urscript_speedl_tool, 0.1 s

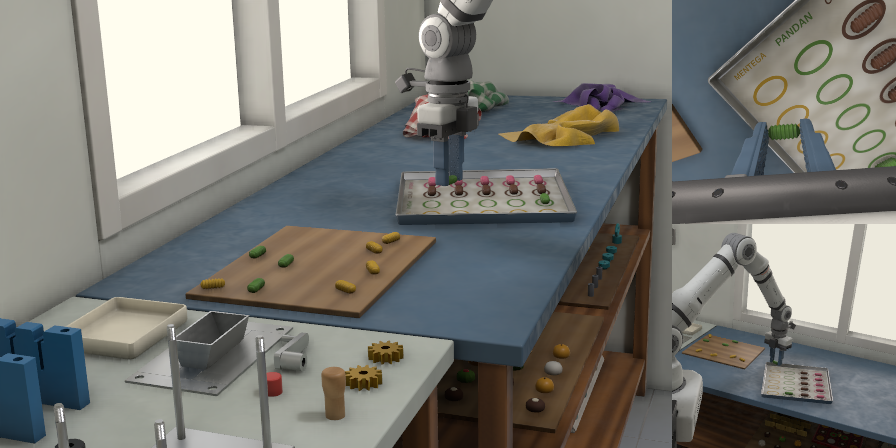R 164 419 1646, 0 100 0, 62 0 79, 31. Base. Camera 490, -1 29 96, 100 5 0

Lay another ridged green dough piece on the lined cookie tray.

speedl(in_tool([-0.099, 0.158, 0.010, 0.05, 0.04, -0.72]), a=5)
rq_move(184)
set_base([0.000, 0.000, 0.00])
